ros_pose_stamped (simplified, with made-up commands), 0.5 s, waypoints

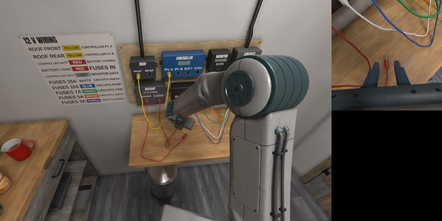R 531 201 989, 49 -17 -85, -33 -94 0, 31. Base. Head 15 43. Camera 4 171 1577, 71 18 -68, 25 -97 0
pose: {position: {x: 0.5311, y: 0.2014, z: 0.9894}, orientation: {x: 0.949, y: -0.160, z: 0.267, w: 0.047}}
gripper: {position: 0.0305}
base: {forward: 0.0000, left: 0.0000, turn_left: 0.000}
head: {pan: 0.254, tilt: 0.751}

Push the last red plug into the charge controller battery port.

pose: {position: {x: 0.5452, y: 0.1998, z: 0.9102}, orientation: {x: 0.949, y: -0.156, z: 0.270, w: 0.046}}
